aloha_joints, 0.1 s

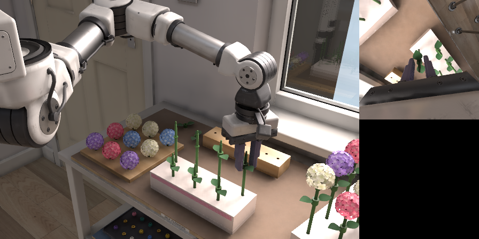R joints -40 104 97 117 80 78 -147, 658 -129 912, 0 0 -100, -95 30 0, 24. Torso joints 639. Base. Camera 120 -595 1408, 53 70 -48, 80 -60 0
[-0.706, 1.823, 1.687, 2.035, 1.393, 1.361, -2.559, 0.22, 0.639, 0.000, 0.000, 0.000]

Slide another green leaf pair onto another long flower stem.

[-0.712, 1.835, 1.648, 2.030, 1.366, 1.396, -2.548, 0.22, 0.639, 0.000, 0.000, 0.000]
